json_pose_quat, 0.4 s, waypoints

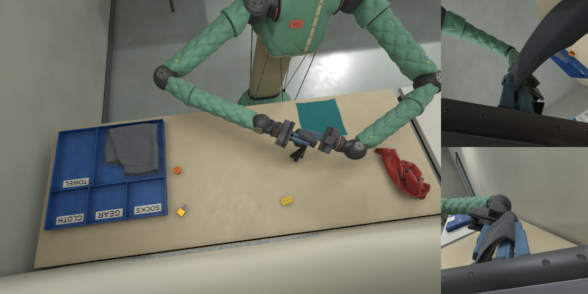R 743 -128 316, 53 85 -3, 85 -53 0, 4. L 689 -104 295, -54 -84 -6, 73 -44 -52, 4. Base. Camera 1086 -523 1237, -37 3 -93, 13 99 -2
{"right": {"position": [0.743, -0.128, 0.316], "rotation": [0.337, -0.630, -0.346, -0.608], "gripper": 0.004}, "left": {"position": [0.689, -0.104, 0.295], "rotation": [0.153, 0.521, 0.507, -0.670], "gripper": 0.004}, "base": [0.000, 0.000, 0.000]}

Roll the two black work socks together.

{"left": {"position": [0.698, -0.112, 0.275], "rotation": [0.251, 0.585, 0.425, -0.644]}}
